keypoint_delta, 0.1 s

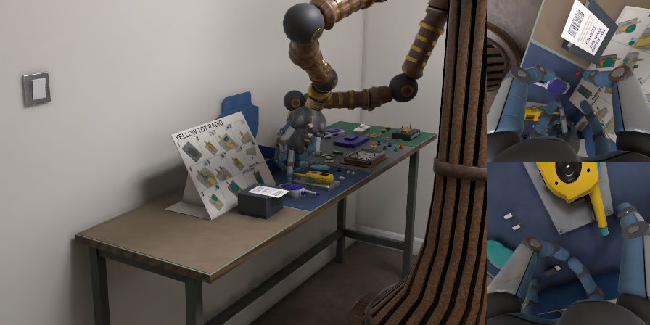R 186 769 2461, 0 100 0, -98 0 20, 6, tips 0 -13 163, 118 0 176, 0 12 163, -117 0 176. L 164 615 2157, -34 94 9, -72 -20 -67, 80, tips 0 50 179, 50 0 179, 0 -50 179, -50 0 179. Base. Camera 783, 0 28 96, 100 1 0

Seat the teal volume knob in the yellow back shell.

R500495500494500501505500499t500511492i498500501m500485487r501500500 L500500500504501503497499497t500499500i500500500m500500500r500500500 B500500500
